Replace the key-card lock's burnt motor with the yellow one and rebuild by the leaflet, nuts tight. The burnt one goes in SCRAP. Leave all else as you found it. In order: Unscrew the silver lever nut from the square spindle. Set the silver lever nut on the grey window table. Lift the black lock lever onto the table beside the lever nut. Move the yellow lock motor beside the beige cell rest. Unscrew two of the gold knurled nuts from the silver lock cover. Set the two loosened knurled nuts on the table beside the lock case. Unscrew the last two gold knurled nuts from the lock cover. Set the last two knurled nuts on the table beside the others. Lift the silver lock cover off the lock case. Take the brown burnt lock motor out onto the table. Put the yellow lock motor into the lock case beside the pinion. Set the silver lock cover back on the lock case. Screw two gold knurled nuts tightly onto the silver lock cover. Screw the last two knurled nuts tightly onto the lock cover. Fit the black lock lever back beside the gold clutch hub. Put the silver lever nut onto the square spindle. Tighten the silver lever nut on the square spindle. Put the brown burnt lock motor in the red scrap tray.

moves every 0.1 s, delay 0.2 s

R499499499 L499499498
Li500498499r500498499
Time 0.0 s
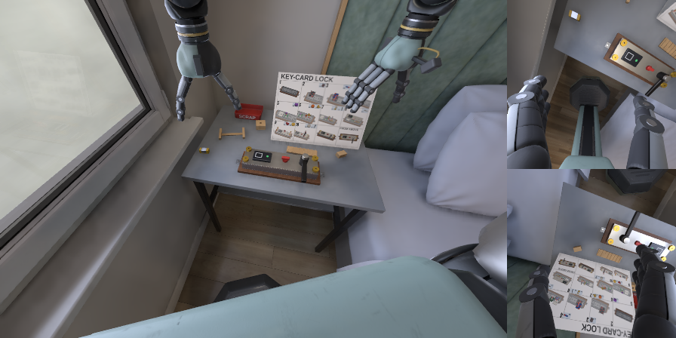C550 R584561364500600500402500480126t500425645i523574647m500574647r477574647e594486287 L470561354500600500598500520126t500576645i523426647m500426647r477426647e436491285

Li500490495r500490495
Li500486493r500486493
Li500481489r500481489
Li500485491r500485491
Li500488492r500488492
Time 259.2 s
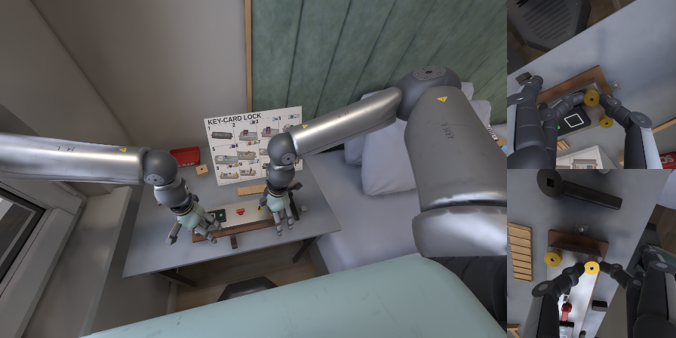C550 R517646321500600500546500411019t500481644i523577646m500518646r477577645e581541329 L450647306500600500406500534018t500519644i523422645m500483646r477422645e387540291

R501500499501551500500 L500500499500545500500
R501500498500552500500 L500500499500545500500
R501500498500552500500e501506500 L500500499500545500500e506494502
R500500498500552500500 L500500499500545501500
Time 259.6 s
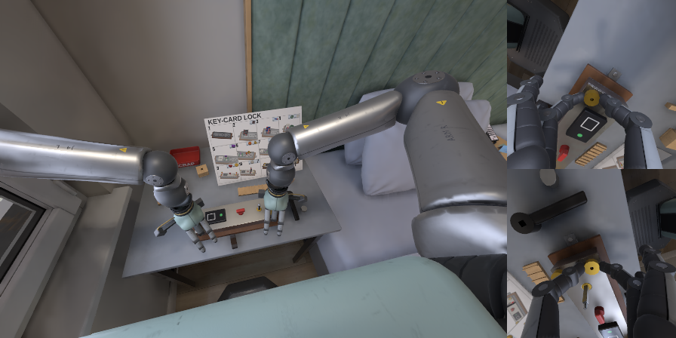C550 R517646321500600500479500402019t500481645i523577646m500518646r477577645e582543329 L450647306500600500441500581018t500520644i523422645m500483646r477422645e388538291

R501500498501552500500 L501500499500545500500
R501500498501551500500e499502500 L501500499500544500500
R500500498500548500500e494492500 L500500499501541500500
R500500499500530500500 L501500499501526500500
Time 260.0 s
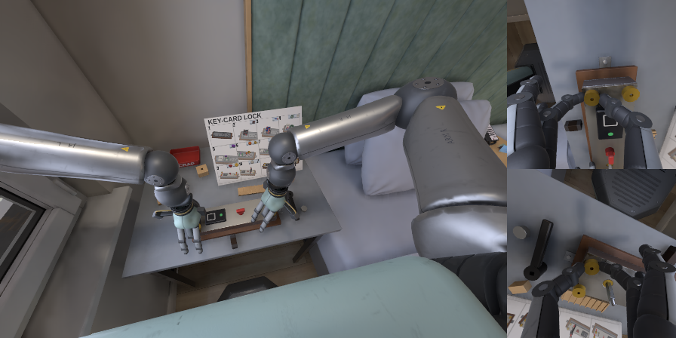C550 R517646320500600500416500446019t500481645i523577646m500518646r477577645e583546329 L450647306500600500505500600018t500520644i523422645m500483646r477422645e389535292

R501500499500510500500 L501500499500509500500
hold
hold
Rt500505499m500492498 Lt500495499m500508497
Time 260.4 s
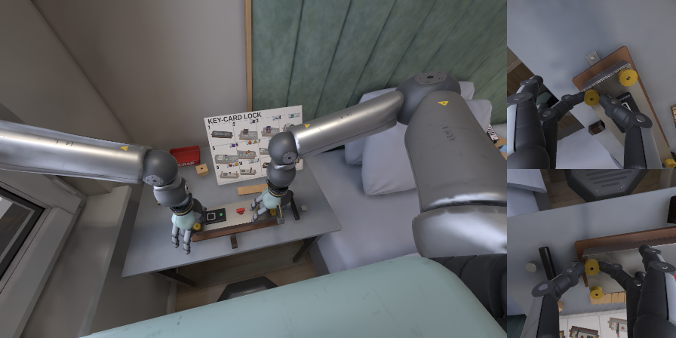C550 R518645320500600500401500489019t500481645i523577646m500518646r477577645e583543329 L450646306500600500544500590018t500520644i523422645m500483646r477422645e390533292

Rt500499500m500499500 Lt500501500m500501500
Rm500501500 Lm500499500
Rt500499500
Rt500499500 Lt500501500m500499500
Rt500498500m500500499
R500499499m500501500 Lt500502500m500498500
Rm500501500
Li500498499r500498499
Li500488493m500498500r500488494
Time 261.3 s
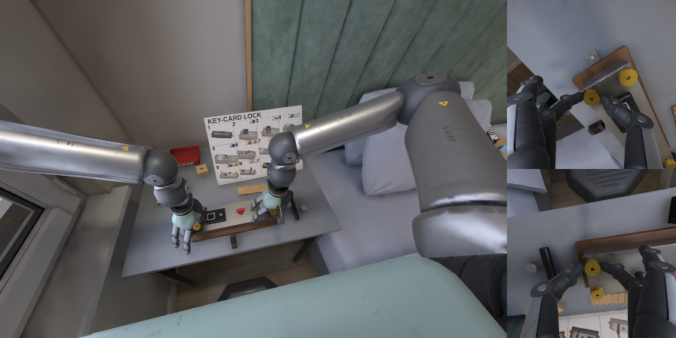C550 R518646320500600500401500488025t500478645i523577646m500521646r477577645e583543329 L450646306500600500543500590025t500523645i523422645m500480647r477422645e390533292

R499499499500487500500 L500499499500490500500i500483491r500486492e500499501
R499499500500465500500 L500499499500471500500i500484490r500486492
R499499500500450500500t500499500i500510495r500510495 L499499499500458500500i500488491r500487491
R500500500500444500500i500516491r500514492e495493500 L499500499500454500500i500493494r500490492e497507499
R500499503500455500500t500499500i500518489r500514492 L500499499500453500500
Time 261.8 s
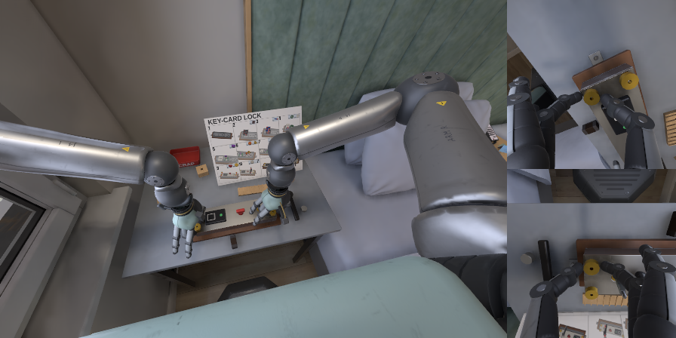C550 R517646320500600500407500464026t500478645i523577646m500521646r477577645e582543329 L450647306500600500524500597027t500523645i523405636m500478647r477408638e390535292

R500499509500478500500t500499500i500513491r500513491 L500499499500453500500i500494494r500496497
R500499513i500509493r500511492 L500499499500452500500i500497497e497506499
R499499516m500499500 L499499499500453500500i500497497
R492499504m500495500 L497499499500464500500i500498498
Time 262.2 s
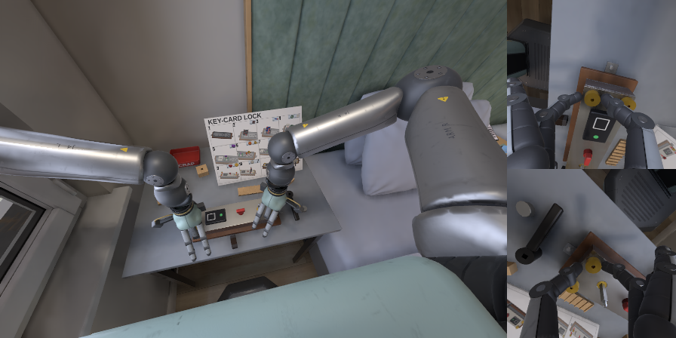C550 R517646322500600500444500417029t500477645i523596635m500523646r477593637e581541329 L450647306500600500456500590027t500523645i523400631m500478647r477399630e388538291

R480500482m500492499 L491500500500483500500
R482500474 L486499499
R499499485i500502499m500499500r500501499 L483499497
R513499494r500502498 L495499490m500505499
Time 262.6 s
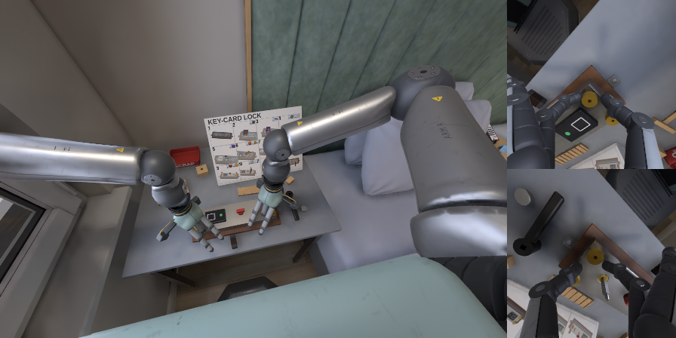C550 R513646322500600500444500417029t500477645i523600631m500523647r477600631e577541330 L448647306500600500418500557028t500523645i523401632m500477647r477398629e385539289

R519500493m500501500 L519499480i500497498m500507498e514499511
R517500486t500504499i500501499r500501499 L527499483m500503499
R511499480t500507499e505498499 L515499499i500496496
R510499492t500509498 L504499512i500498498
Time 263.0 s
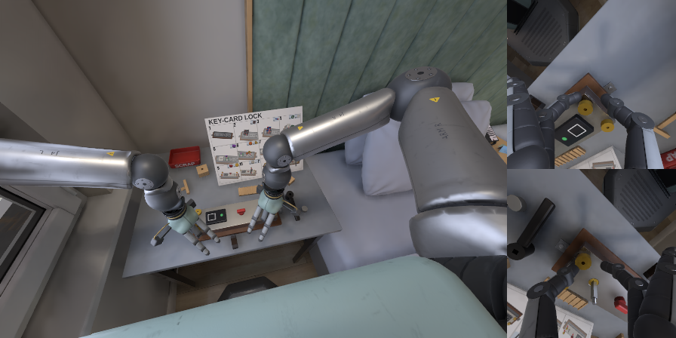C550 R516646319500600501444500417033t500471646i523601631m500521647r477602630e580541330 L448647302501600500418501557028t500523645i523401632m500478646r477398629e386539288

R516500517t500510498 L506499517501500499500m500499501
R515501527t500508498 L514500514
R502500515t500501500 L520499509t500495499
R490499504t500498501 L508499509t500492499
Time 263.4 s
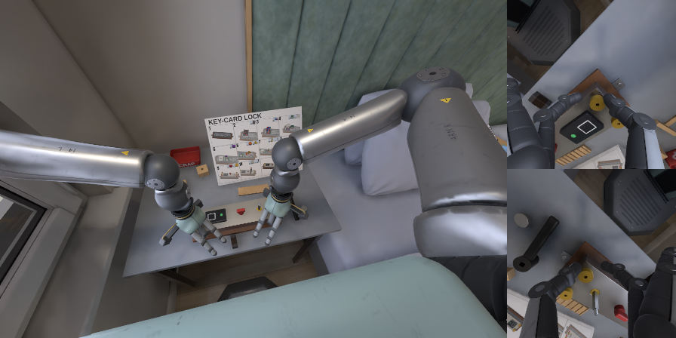C550 R521647319500600500444500417027t500477645i523601631m500522647r477602629e585541329 L452647305500600500418500557031t500528645i523398630m500478646r477398629e390539293

R485499505m500496499 L482500516t500490499
R486499510t500498500m500493499 L472500513t500492499
R490499515m500491498 L483500499t500499500
R490500504t500499500m500490498 L495499489m500502499
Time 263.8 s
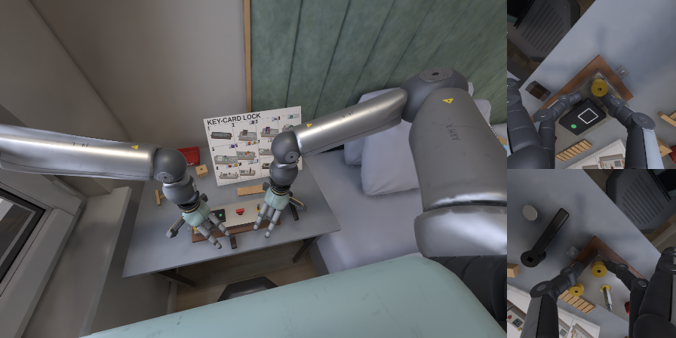C550 R518647322500600499444499417032t500478645i523601631m500528648r477602629e582541329 L452647310500600500418500557029t500524645i523398629m500477647r477398629e389540293

R482500481m500489498 L494500485t500502500m500507498
R483499473e479500506 L489500487t500502500m500508498
R498498485m500501500e497497501 L484500490m500509498
R512499494m500504501 L494499488m500510498
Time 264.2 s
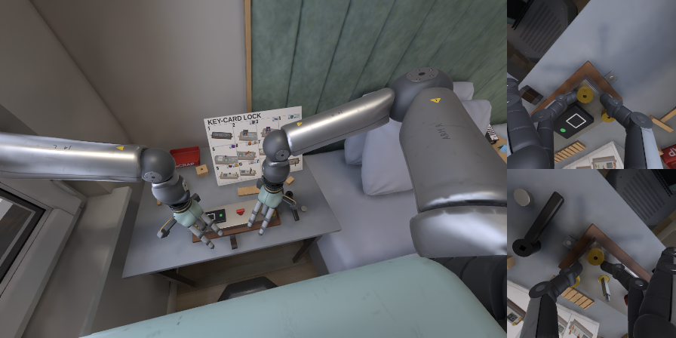C550 R513647322500600500444500417025t500477645i523601631m500520646r477602629e576542330 L448647308500600500418500557032t500522645i523398629m500473648r477398629e385540289

R518500493t500503499 L518499480m500511497
R517500486t500505499 L527499483m500504499e522500517
R512500480t500507498 L516499499m500498501
R511499491t500509498 L505499511m500496501
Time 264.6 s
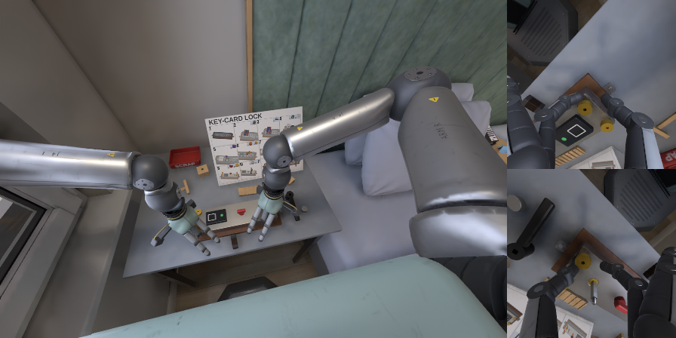C550 R516647319500600501444500417032t500471646i523601631m500521647r477602629e579541330 L448648302501600500418500557025t500524645i523398629m500481646r477398629e385540288

R516499517t500510498 L506499516
R514500527t500508498 L513499514t500495499
R502501515t500501500 L520499510
R490500504t500498500 L508499510t500492498
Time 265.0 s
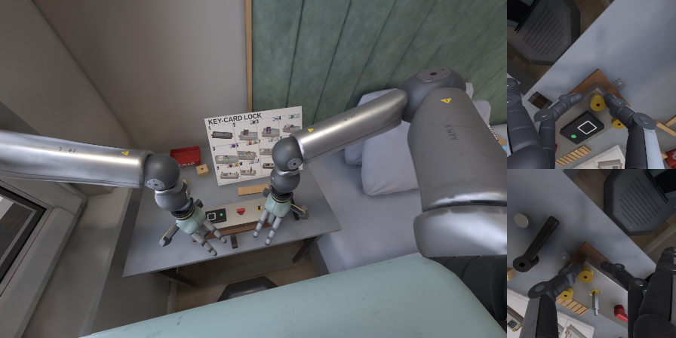C550 R521646318500600500444500417027t500477645i523601631m500522647r477602629e585541329 L452647305500600500418500557031t500528646i523398629m500479646r477398629e390539293

R485499505t500497501m500496499 L482499515t500490498
R487499510m500494499e486497504 L472500513
R491500515m500492498 L484500499t500499500
R490500505m500490498 L495500488t500502500
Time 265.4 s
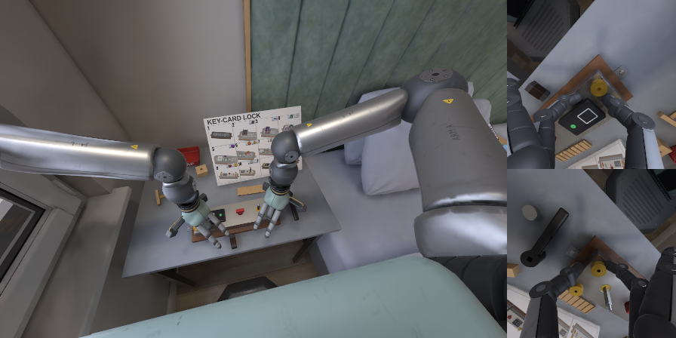C550 R518646322500600499444499417032t500478644i523601631m500528648r477602629e582542329 L452647310500600500418500557027t500523645i523398629m500478646r477398629e389539293

R481500481m500489497 L494500484m500506499
R483499473m500493498 L489500487m500507499
R499498484m500501500 L484500491m500508499
R509499496m500503501 L485500495m500510498
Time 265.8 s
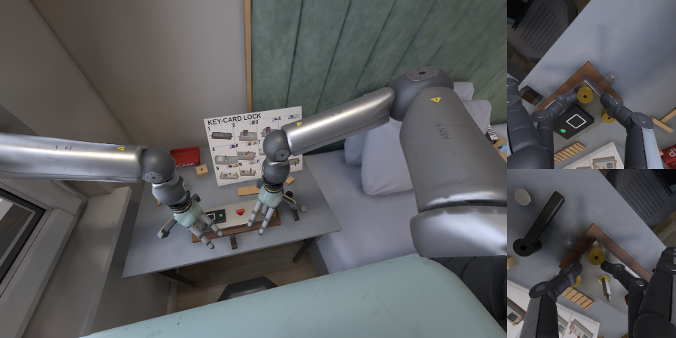C550 R513647322500600500443499418026t500477645i523601631m500520646r477602629e576542330 L448647307500600500418500557032t500523645i523398629m500473647r477398629e385540289

R509500498t500503499m500504501 Lm500511498
Rm500502501 Lm500509498
Rt500505499
Rt500505498 Lm500503499
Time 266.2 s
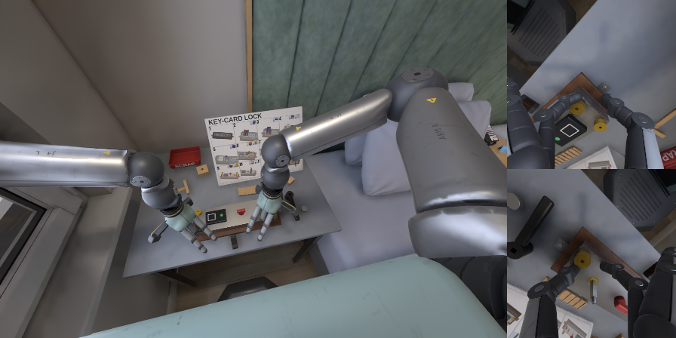C550 R514647319500600500444500417030t500473646i523601631m500521646r477602629e578542330 L443648306500600500418500557026t500524645i523398629m500480646r477398629e382540286

Rt500506498 Lm500501499
Rt500507498
R505500495 L509499493m500499500
R510499491t500508498 L526499480e520499516
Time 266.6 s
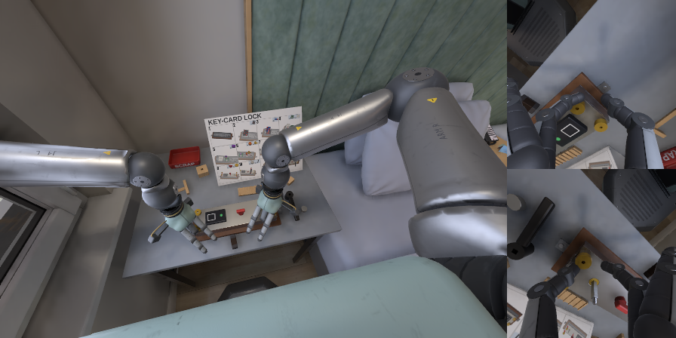C550 R514647319500600500444500417031t500473645i523601631m500522647r477602629e577542330 L443648305500600500418500557024t500524645i523398629m500482646r477398629e382540286

R513499485 L529499482m500498501
R510499479t500510498 L514498499m500497501
R509499491t500512497e508497498 L504498512m500497501
R515500517t500512497 L506499517t500497500
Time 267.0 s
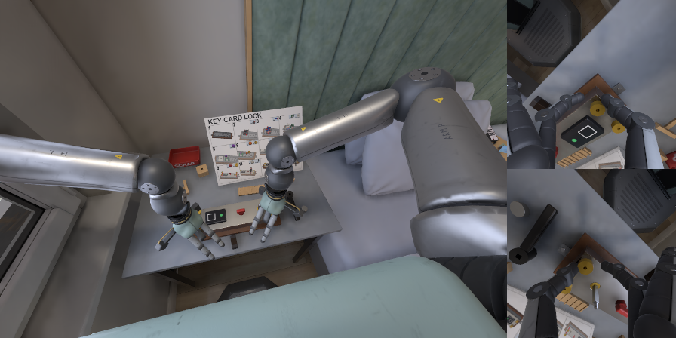C550 R517646317500600500444500417033t500472646i523601631m500522647r477602629e580541329 L451647300500600500418500557025t500524645i523398629m500481646r477398629e387539290

R514500527 L513500514
R502501514t500501500 L520500509t500494499
R490500504t500495502 L508499509t500492499
R486499505t500494502 L482499515t500490498
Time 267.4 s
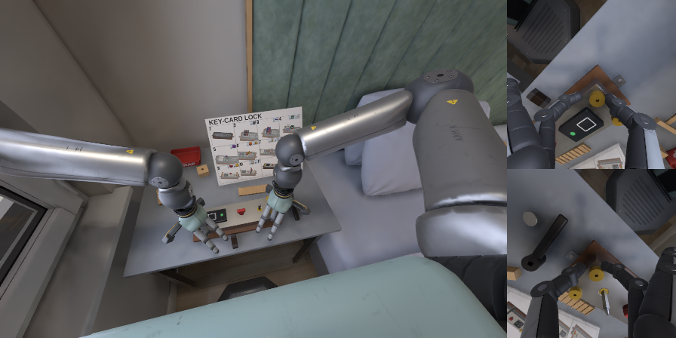C550 R522647321500600500443500417023t500482643i523601631m500523647r477602629e587542328 L453648306500600500418500557032t500529646i523398629m500479647r477398629e391540294

R487499510m500494499 L471500513
R490499515m500492498 L483500499t500499500
R489499505m500490498 L495500489t500502500
R481499482t500499500m500490497 L494500484m500506498
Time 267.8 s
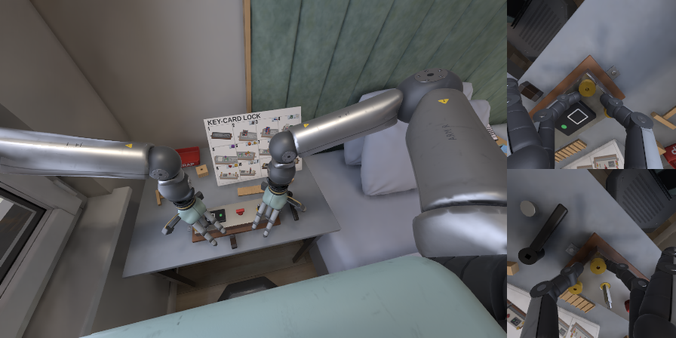C550 R518647324500600499444499417033t500478645i523601631m500528648r477602629e582542330 L449648311500600500418500557028t500522645i523398629m500476647r477398629e388540292

R484499473 L489500486m500508498
R499499484m500501500 L483500490m500509498
R512499494m500503501 L495499489m500510498
R517500492e513497496 L518499480m500511497e515499511
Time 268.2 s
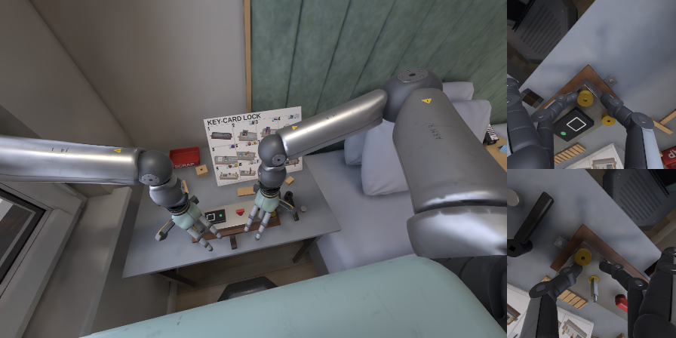C550 R511647320500600500444500417026t500476645i523601631m500519645r477602629e575543331 L446648306500600500418500557033t500523645i523398629m500472648r477398629e384540288

R516500486t500505499 L527499482m500505499
R511499480t500507498 L514499499m500498501
R511500491t500509498 L504499511m500496501
R516500517t500510497 L506499516
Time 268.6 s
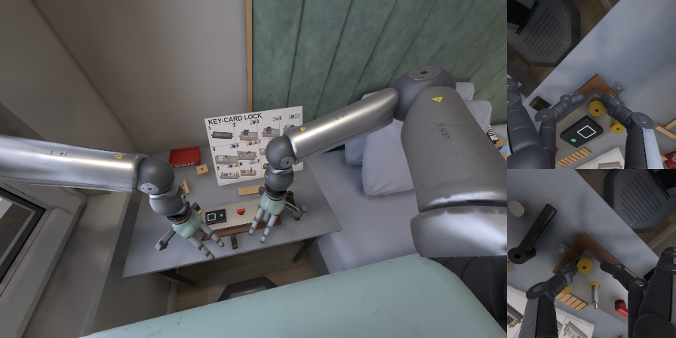C550 R517646317500600500444500417034t500470646i523601631m500521646r477602629e580541329 L450647300500600500418500557024t500524645i523398629m500482645r477398629e387539290

R515500527t500509498 L514499515
R502500515t500501500 L520499510t500495499
R490500504t500498501 L509499510t500492498
R485499506 L483500516t500490498
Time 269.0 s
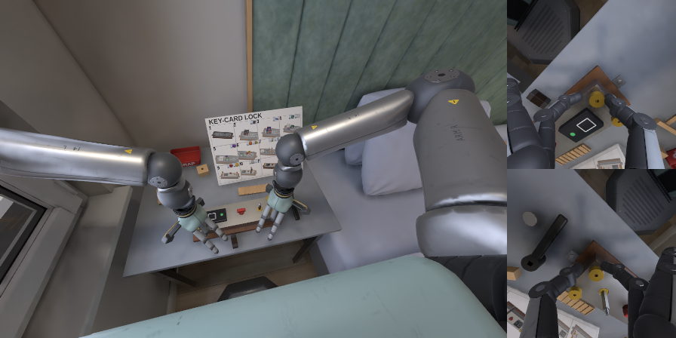C550 R523647321500600500444500417026t500479644i523601631m500522646r477602629e587541328 L453647306500600500418500557033t500529646i523398629m500479646r477398629e391539293

R487499510m500495500 L472500513
R491499515m500492499 L483500499t500499500
R489500504t500499500m500490498 L495499488t500502501
R481500481m500489498e476499507 L494500484m500506499
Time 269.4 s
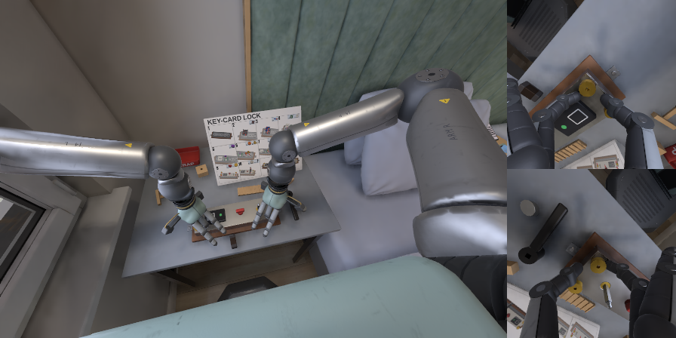C550 R517647324500600500444499417033t500478645i523601631m500529648r477602629e582542330 L449647311500600500418500557028t500522644i523398629m500476647r477398629e388540292

R483499473 L489500487m500508499
R499498486m500501500 L484500491t500501500m500509499
R512499494 L494500488m500510498
R518500492m500503501 L518499480m500511498e513498510
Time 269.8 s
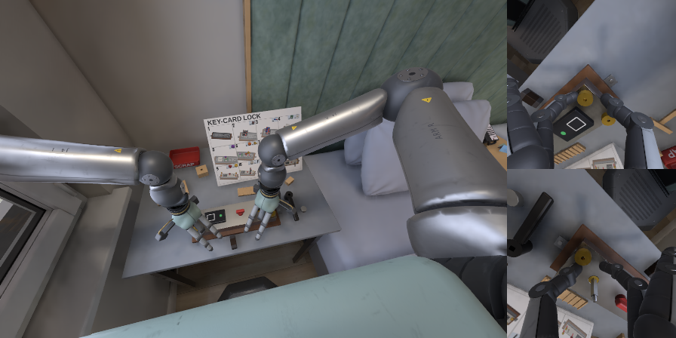C550 R511647320500600500444500417025t500476645i523601631m500519646r477602629e574542331 L447648307500600500418500557033t500523645i523398629m500472648r477398629e384540289

R517500486t500504499 L527499483m500505499e522499517
R512499480t500507499m500501500 L515498498m500499500
R510499492t500509498 L505499511m500497501
R516500517t500510498 L506499516
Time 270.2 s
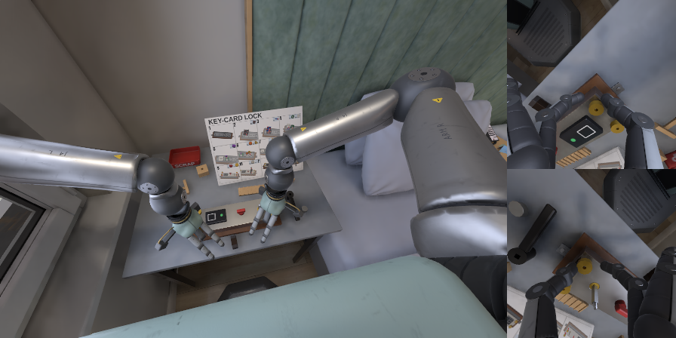C550 R517647317500600500444500417034t500470646i523601631m500521647r477602629e580541329 L451647300500600500418500557024t500524645i523398629m500482646r477398629e387539290

R515500527t500508498 L513499515t500496499m500498500
R502500514t500501500 L520500509t500494499
R489500501t500498501 L508500509t500492498m500499500
R484499496e481498506 L482499515t500490498
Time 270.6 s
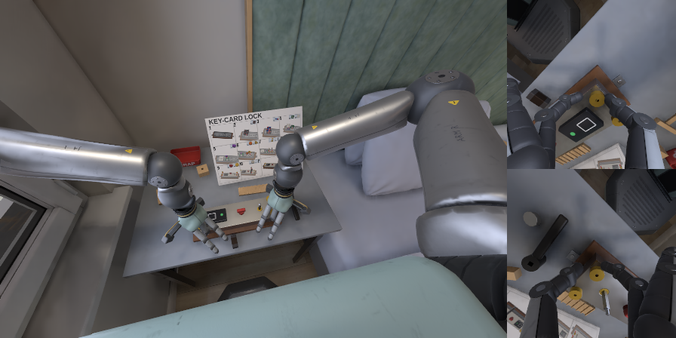C550 R523647321500600500444500417027t500479644i523601631m500523647r477602629e587542328 L453647306500600500418500557032t500529646i523398629m500479647r477398629e391539293

R486499495m500495499 L472499513
L483500499t500499500
Rt500499500m500499500 L498500488t500502500
L504500483m500506499
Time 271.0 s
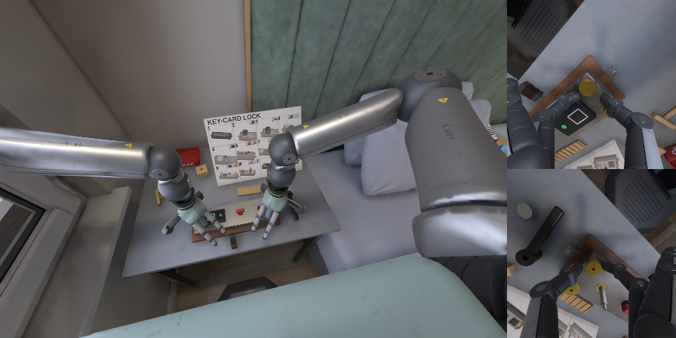C550 R517647321500600500444500417028t500477645i523601631m500523647r477602629e581541329 L449647311500600500418500557028t500522644i523398629m500476647r477398629e388539292

L504500487m500507498
L502499494
Lm500501500
Lm500499501
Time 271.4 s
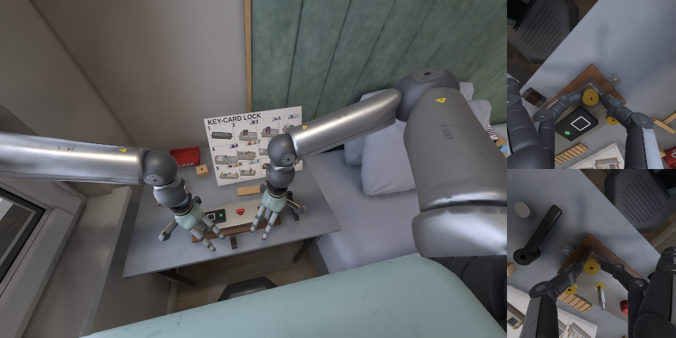C550 R517647320500600500444500417027t500477645i523601631m500522646r477602629e581541330 L450647306500600500418500557027t500523644i523398629m500478647r477398629e387540291

hold
R500499502 L497499499m500499500
R501499508 L491499500
R500499513 L486500499
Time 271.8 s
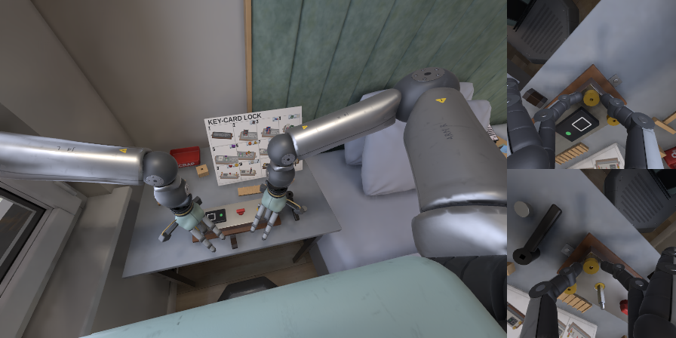C550 R517647320500600500444500417028t500476645i523601631m500522646r477602629e581541329 L450647306500600500418500557027t500523644i523398629m500478647r477398629e387540291

R498500516 L483500497
R491500505 L495500491m500505499e496497496
R480500482m500493499 L518499481m500506499
R484499474 L526499483
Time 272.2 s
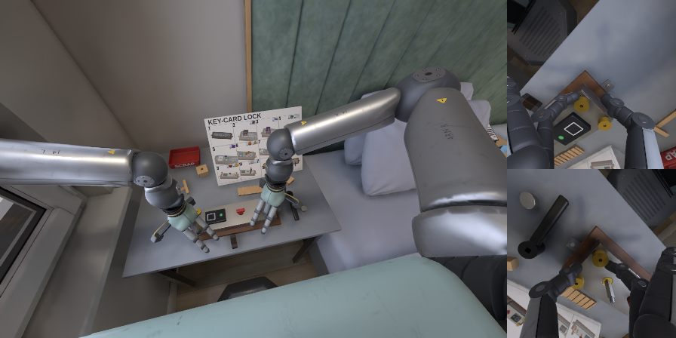C550 R516647326500600500443500418033t500476645i523601631m500527648r477602629e581541330 L444647306500600500418500557031t500523644i523398629m500475647r477398629e383540288

R501498486m500499500 L514499499m500501500
R514499495 L505499512
R518500492r500501500 L508499516t500498500m500499500
R516500486t500504499e510498497 L514499513
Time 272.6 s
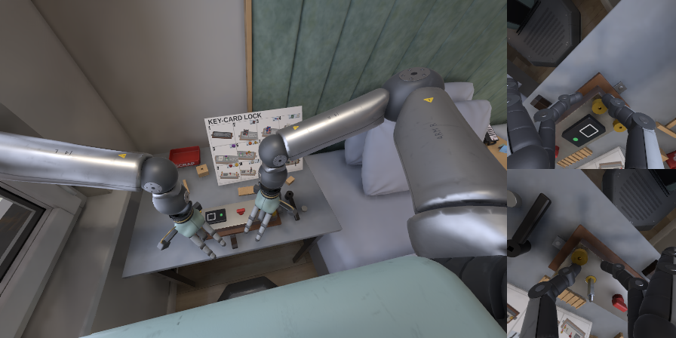C550 R513646319500600501444500417030t500474646i523601631m500521647r477602629e576542331 L451647302500600500418500557029t500525645i523398629m500479646r477398629e388539291

R510500481t500507498 L519499507t500495500
R511499491t500509498 L507499508t500493499
R518499515t500511498r500501499 L482499515t500491498
R514500525t500507499 L473499514
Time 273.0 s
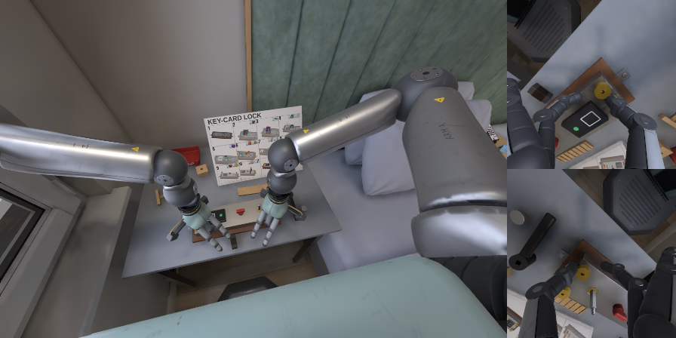C550 R518646314500600500444500417033t500471646i523601631m500521647r477602630e580541329 L456647307500600500418500557033t500529646i523398629m500478647r477398629e392539294

R499500514t500501500 L485500500t500499500
R488500505t500498500r500502498 L494500488t500501500e496498496
R484499506 L493500484t500502500m500504499
R486499511m500496499 L488500487m500506499
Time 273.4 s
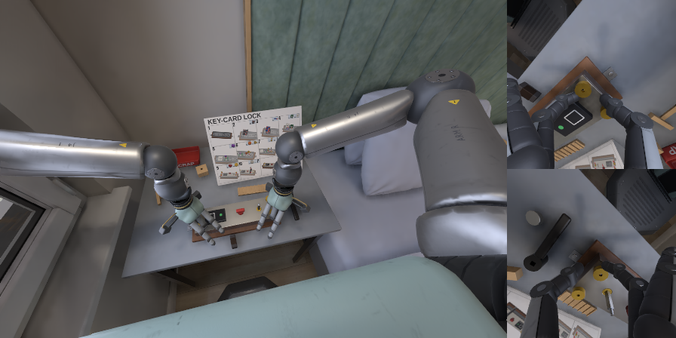C550 R521647321500600499444499417028t500479645i523601631m500524647r477601631e586542328 L449647310501600500418500557030t500522645i523398629m500474647r477398629e387539291

R491499515m500493498 L484501492t500501500m500507499
R489499504m500491498 L495500489m500509498
R481499482m500490497e476499506 L518499480m500510498
R484499474m500495499 L526499482m500504499
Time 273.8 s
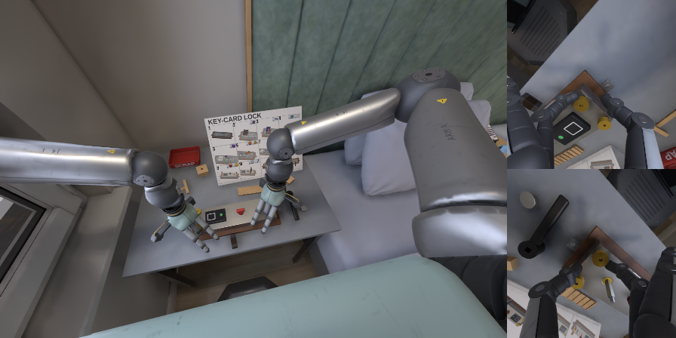C550 R516647326500600500444500417033t500477645i523601631m500527648r477601631e582542330 L444647306500600500418500557032t500523645i523398629m500474647r477398629e383539288

R501499486m500501500 L514499499m500499500
R513500494m500502501 L505499512m500497501
R518500492m500502501 L507499516
R517500486 L514499514
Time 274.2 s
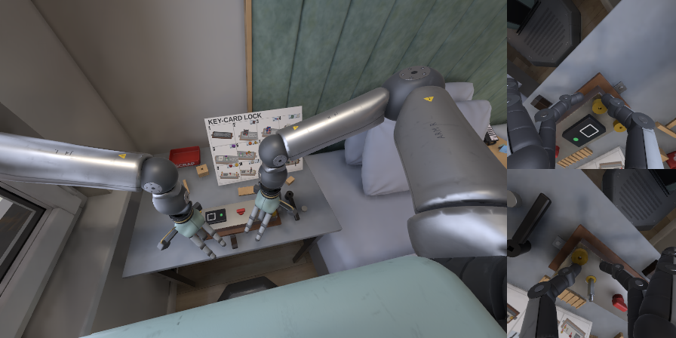C550 R513646320500600501444500417028t500474645i523601631m500520646r477601631e576541331 L451647302500600500418500557027t500525645i523398629m500480646r477398629e388539291

R511500480t500507499 L520499507t500496499
R511500491t500509499 L508499508t500494499
R518500515t500511498 L482499515t500492499e490496492
R518499526 L472499517
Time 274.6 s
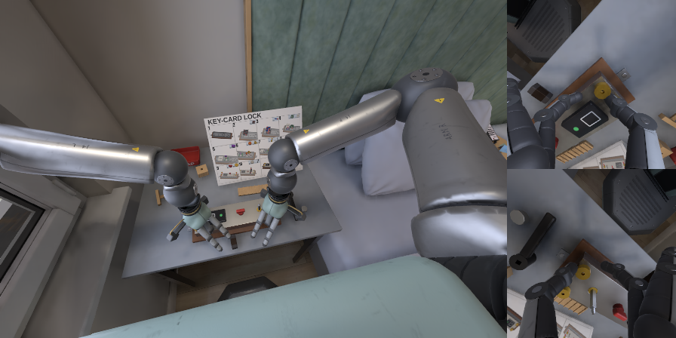C550 R518647314500600500444500417034t500470646i523601631m500522647r477601631e580542329 L456647307500600500418500557033t500529646i523398629m500479647r477398629e392540294

R510499515t500501500 L483500510t500499500
Rt500498500 L495500503
R500500501 Lm500505499
Lt500501500
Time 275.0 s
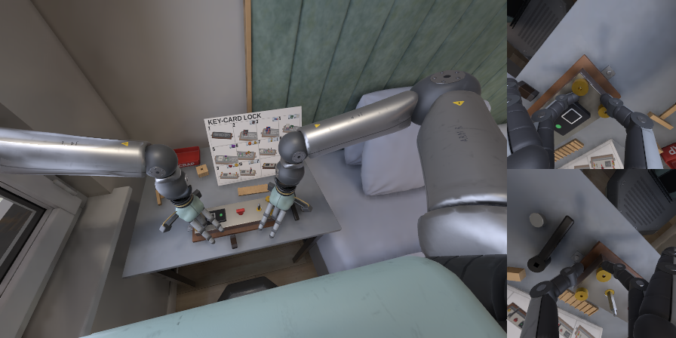C550 R524647322500600500444500417027t500478645i523601631m500523647r477601631e588542327 L448647312501600500418501557031t500523645i523398629m500473648r477398629e388539291

Rm500498499 Lm500507498
R495499499 L499500496m500508498
R489499498 L500500489m500509498
R484499500 L498500484m500509498
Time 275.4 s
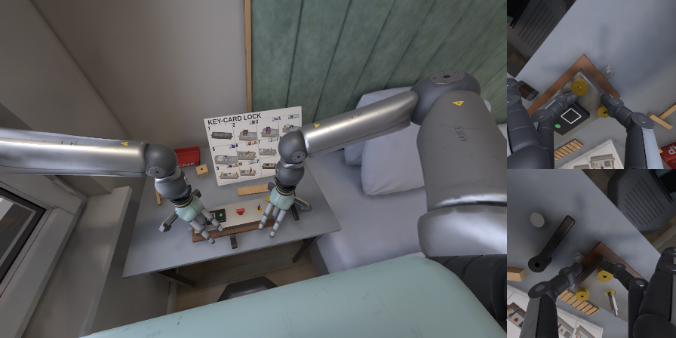C550 R523647322500600500444500417029t500476645i523601631m500523647r477601631e588542327 L448647313500600500418500557032t500523645i523398629m500473647r477398629e387539291

R482498505m500499500 L493500483m500508498
R483498512 L487500486m500509498
R487499518m500494499 L482501491
R488500505m500490498e488498503 L494500490m500511497
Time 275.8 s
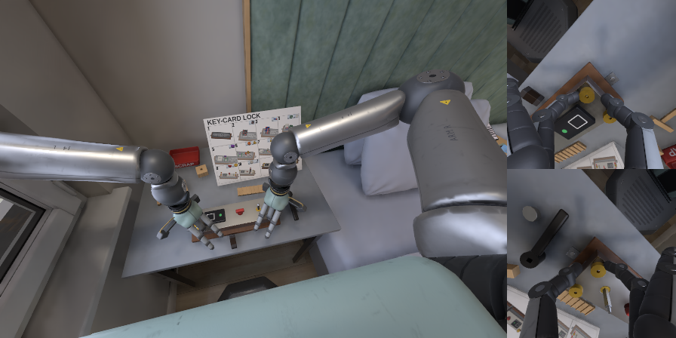C550 R518647323500600499444499417034t500476645i523601631m500527647r477601631e582542329 L447647307500600500418500557031t500524645i523398629m500475647r477398629e385539290

R481499481m500490498 L518499481m500511497
R485499474m500497499 L526499482
R502499486m500501500 L514499498m500497501
R514499495m500502501 L505499512m500494502
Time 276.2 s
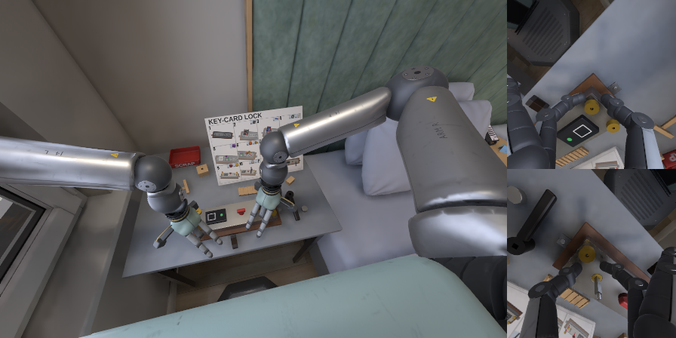C550 R512646320500600500444500417026t500476645i523601631m500520646r477601631e577541330 L450647301500600500418500557021t500524645i523398629m500484645r477398629e385539289

R518500492m500502501 L507499516m500494502e509497506
R516501486t500503500 L514499514m500496501
R514502479t500506499 L520498508t500496499
R513501490t500509499 L510498510t500493498
